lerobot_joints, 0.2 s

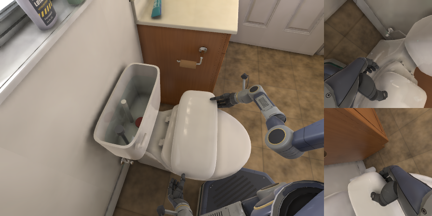R joints -43 32 92 64 14 -58 48, 563 -146 54, 53 81 -26, 27 -45 -85, 47, tips 16 21 124, 19 88 125, 3 80 126, -13 73 122, -27 84 111. L joints 86 -24 -9 87 43 -77 27, 310 258 37, 70 -68 -21, -18 -45 87, 73, tips 15 -3 124, 21 -91 126, 4 -91 125, -12 -92 122, -28 -91 108. Torso joints 408. Camera 196 359 884, 48 -23 -84, -51 -86 -5
{"right_j1.pos": -42.9, "right_j2.pos": 31.8, "right_j3.pos": 92.2, "right_j4.pos": 64.0, "right_j5.pos": 14.2, "right_j6.pos": -58.0, "right_j7.pos": 47.9, "right_grip.pos": 49, "right_thumb_x.pos": 16.2, "right_thumb_y.pos": 21.4, "right_thumb_z.pos": 123.8, "right_index_x.pos": 19.5, "right_index_y.pos": 88.0, "right_index_z.pos": 125.2, "right_middle_x.pos": 3.0, "right_middle_y.pos": 79.6, "right_middle_z.pos": 126.1, "right_ring_x.pos": -13.0, "right_ring_y.pos": 73.4, "right_ring_z.pos": 121.9, "right_little_x.pos": -27.2, "right_little_y.pos": 84.2, "right_little_z.pos": 110.6, "left_j1.pos": 86.0, "left_j2.pos": -24.2, "left_j3.pos": -8.7, "left_j4.pos": 86.9, "left_j5.pos": 43.4, "left_j6.pos": -77.3, "left_j7.pos": 27.3, "left_grip.pos": 76, "left_thumb_x.pos": 15.1, "left_thumb_y.pos": -3.2, "left_thumb_z.pos": 124.0, "left_index_x.pos": 21.0, "left_index_y.pos": -90.8, "left_index_z.pos": 125.7, "left_middle_x.pos": 4.1, "left_middle_y.pos": -91.3, "left_middle_z.pos": 125.3, "left_ring_x.pos": -12.4, "left_ring_y.pos": -91.6, "left_ring_z.pos": 121.6, "left_little_x.pos": -27.5, "left_little_y.pos": -91.4, "left_little_z.pos": 108.4, "t1.pos": 408.1}

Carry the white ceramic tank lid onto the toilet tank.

{"right_j1.pos": -43.6, "right_j2.pos": 31.8, "right_j3.pos": 92.3, "right_j4.pos": 64.6, "right_j5.pos": 14.6, "right_j6.pos": -58.2, "right_j7.pos": 47.9, "right_grip.pos": 34, "right_thumb_x.pos": 18.9, "right_thumb_y.pos": 57.6, "right_thumb_z.pos": 110.3, "right_index_x.pos": 20.0, "right_index_y.pos": 53.8, "right_index_z.pos": 119.3, "right_middle_x.pos": 4.4, "right_middle_y.pos": 55.2, "right_middle_z.pos": 119.1, "right_ring_x.pos": -12.5, "right_ring_y.pos": 69.6, "right_ring_z.pos": 120.9, "right_little_x.pos": -27.9, "right_little_y.pos": 87.8, "right_little_z.pos": 109.4, "left_j1.pos": 85.7, "left_j2.pos": -25.2, "left_j3.pos": -10.7, "left_j4.pos": 87.0, "left_j5.pos": 43.3, "left_j6.pos": -75.1, "left_j7.pos": 28.3, "left_grip.pos": 76, "left_thumb_x.pos": 15.2, "left_thumb_y.pos": -2.9, "left_thumb_z.pos": 124.0, "left_index_x.pos": 21.0, "left_index_y.pos": -91.0, "left_index_z.pos": 125.7, "left_middle_x.pos": 4.1, "left_middle_y.pos": -91.5, "left_middle_z.pos": 125.3, "left_ring_x.pos": -12.5, "left_ring_y.pos": -91.4, "left_ring_z.pos": 121.6, "left_little_x.pos": -27.7, "left_little_y.pos": -93.2, "left_little_z.pos": 108.5, "t1.pos": 408.7}
